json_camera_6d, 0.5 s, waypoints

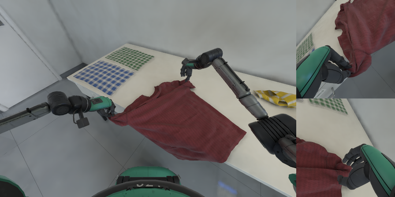R 234 -136 633, 0 62 78, -18 -77 61, 36, tips 15 21 124, 21 72 125, 4 73 125, -12 72 122, -28 75 109. L -191 82 505, 4 61 79, -70 58 -42, 0, tips 14 -40 124, 23 -52 126, 6 -52 126, -12 -46 122, -27 -48 109. Base. Head 0 43. Camera 1293, 0 -64 -77
{"right": {"position": [0.234, -0.136, 0.633], "rotation": [-0.983, 0.145, -0.112, -0.183, -0.769, 0.612], "gripper": 0.036, "thumb": [0.015, 0.021, 0.124], "index": [0.021, 0.072, 0.125], "middle": [0.004, 0.073, 0.125], "ring": [-0.012, 0.072, 0.122], "little": [-0.028, 0.075, 0.109]}, "left": {"position": [-0.191, 0.082, 0.505], "rotation": [0.711, 0.540, -0.451, -0.702, 0.577, -0.416], "gripper": 0.000, "thumb": [0.014, -0.040, 0.124], "index": [0.023, -0.052, 0.126], "middle": [0.006, -0.052, 0.126], "ring": [-0.012, -0.046, 0.122], "little": [-0.027, -0.048, 0.109]}, "base": [0.000, 0.000, 0.000], "head": [-0.001, 0.752]}

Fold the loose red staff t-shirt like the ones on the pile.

{"right": {"position": [0.183, -0.144, 0.689], "rotation": [-0.931, 0.283, -0.230, -0.364, -0.713, 0.599], "gripper": 0.036, "thumb": [0.015, 0.021, 0.124], "index": [0.021, 0.072, 0.125], "middle": [0.004, 0.073, 0.125], "ring": [-0.012, 0.072, 0.122], "little": [-0.028, 0.075, 0.109]}, "left": {"position": [-0.191, 0.082, 0.505], "rotation": [0.710, 0.540, -0.451, -0.703, 0.577, -0.416], "gripper": 0.000, "thumb": [0.019, -0.076, 0.106], "index": [0.019, -0.030, 0.116], "middle": [0.005, -0.040, 0.120], "ring": [-0.012, -0.046, 0.122], "little": [-0.027, -0.048, 0.109]}, "base": [0.000, 0.000, 0.000], "head": [-0.001, 0.752]}
